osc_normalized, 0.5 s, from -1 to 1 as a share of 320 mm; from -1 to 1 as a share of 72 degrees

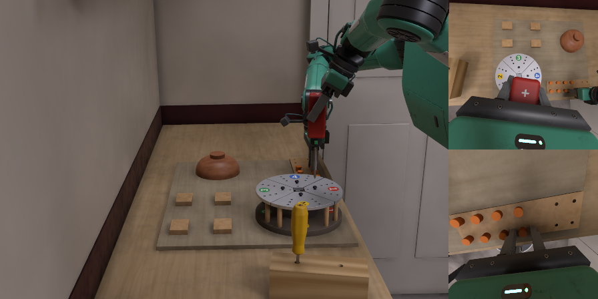R 378 -238 37, 1 0 -100, -6 -100 0, 31. L 452 61 289, 48 -11 -87, -25 -97 -1, 42. Base. Camera 743 1322 635, -5 -95 -32, -100 6 -2

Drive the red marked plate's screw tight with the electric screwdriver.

[0.001, 0.005, 0.000, 0.000, 0.000, 0.000, 0.44, 0.001, 0.005, -0.008, 0.000, 0.000, 0.000, 0.43, 0.000, 0.000, 0.000]
